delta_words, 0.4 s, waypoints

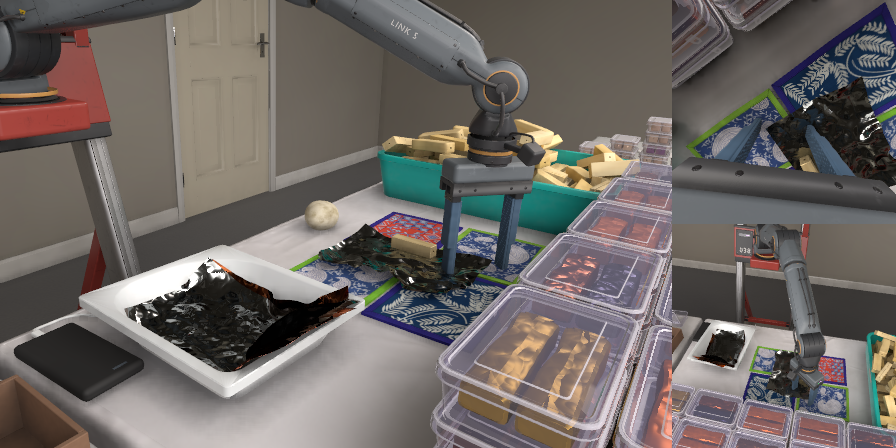R 235 333 762, 1 100 1, -97 1 -24, 82. Camera 352, 1 34 94, 100 -4 0

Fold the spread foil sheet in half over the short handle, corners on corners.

R right 0 close 1
